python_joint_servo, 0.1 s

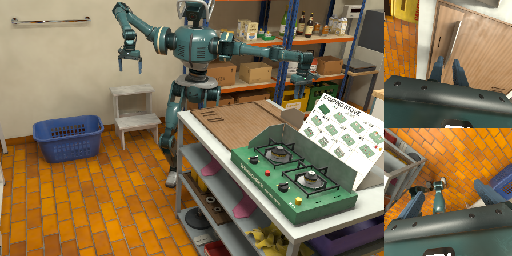R joints -23 131 23 116 -58 70 -144, 389 -304 1036, 0 0 -100, 0 -100 0, 110. L joints 93 76 -79 52 82 -101 14, 401 667 1009, 0 1 -100, 63 -78 0, 22. Torso joints 376. Base. Camera 2213 493 1662, -87 -19 -45, -24 97 4
right.servo_j([-0.401, 2.278, 0.402, 2.016, -1.008, 1.229, -2.509])
right.gripper.move(0.110)
left.servo_j([1.624, 1.333, -1.376, 0.916, 1.423, -1.771, 0.252])
left.gripper.move(0.022)
torso.move(0.376)
base.move(0.000, 0.000, 0.000)

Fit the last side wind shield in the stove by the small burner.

left.servo_j([1.552, 1.324, -1.383, 0.906, 1.457, -1.698, 0.245])
